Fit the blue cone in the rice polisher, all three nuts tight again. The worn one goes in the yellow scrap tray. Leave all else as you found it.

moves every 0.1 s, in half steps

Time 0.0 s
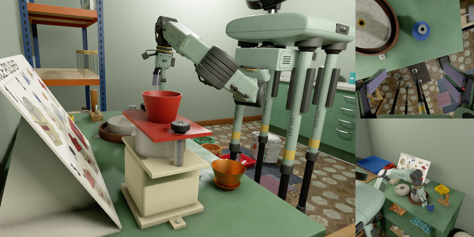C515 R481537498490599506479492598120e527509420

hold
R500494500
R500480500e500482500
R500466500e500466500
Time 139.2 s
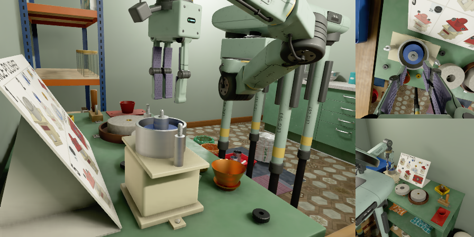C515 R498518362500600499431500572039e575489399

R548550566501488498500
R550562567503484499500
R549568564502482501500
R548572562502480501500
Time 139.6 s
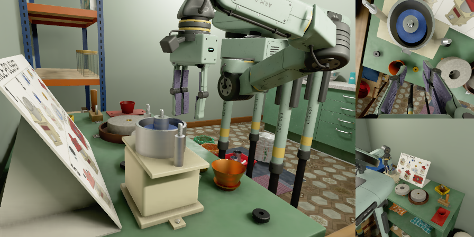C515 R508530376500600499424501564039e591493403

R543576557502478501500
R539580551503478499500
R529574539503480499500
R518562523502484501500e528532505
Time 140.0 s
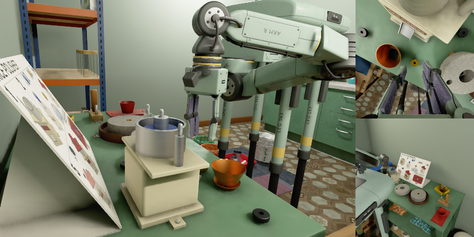C515 R516546387500600499415501552039e603499407

R510546513502490501500
R506532507502494501500
R501520503
R500512500
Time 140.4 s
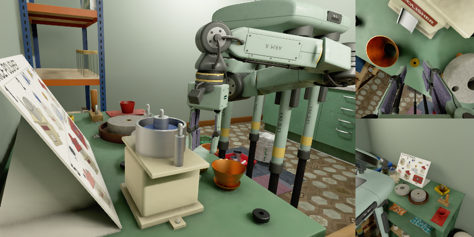C515 R518553388500600500412500547039e606503407

R500506500
hold
hold
hold
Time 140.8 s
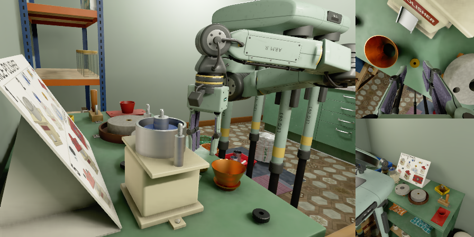C515 R518554388500600500412500547039e606503407

R500514500
R500530500
R500540500
R500540500
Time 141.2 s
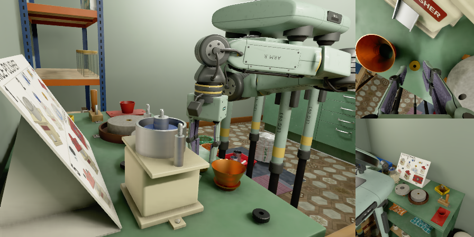C515 R518560388500600500412500547038e606506406

R500532500
R500522500
R500514500
R500510500
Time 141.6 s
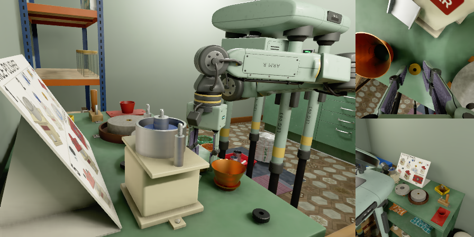C515 R518565388500600500412500547039e606508406

hold
hold
R500500500500500500483
hold
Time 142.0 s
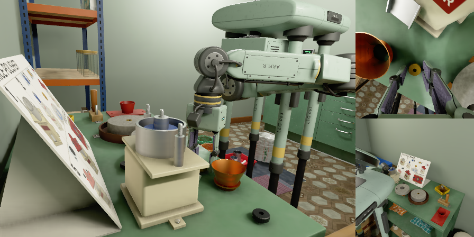C515 R518565388500600500412500547036e606508406

hold
hold
hold
hold
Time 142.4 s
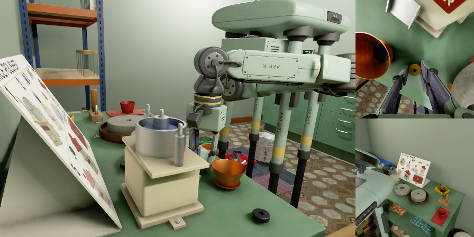C515 R518565388500600500412500547029e606508406

hold
R500498500500500500490
hold
hold
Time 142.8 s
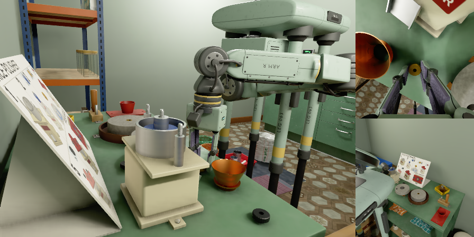C515 R518565388500600500412500547028e606508406

R500500500
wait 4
R500480500
R499458497500494500500
R496434494500474500500
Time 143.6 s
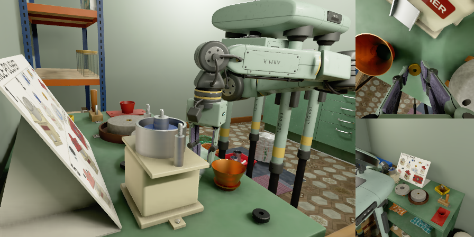C515 R518561388500600500411500546028e606506406

R490420487500456500500
R484410476500442500500
R479406467501434498500
R472406458500436500500e453454493
